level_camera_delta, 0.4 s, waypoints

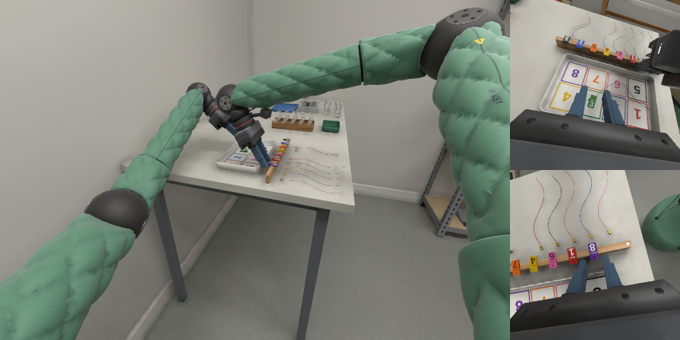R 32 306 637, 48 87 -15, -30 0 -95, 28. L -47 277 795, 74 65 -19, -25 1 -97, 28. Camera 343, 0 47 88, 100 0 0

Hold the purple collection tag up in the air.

R505504499500500500500 L500500500
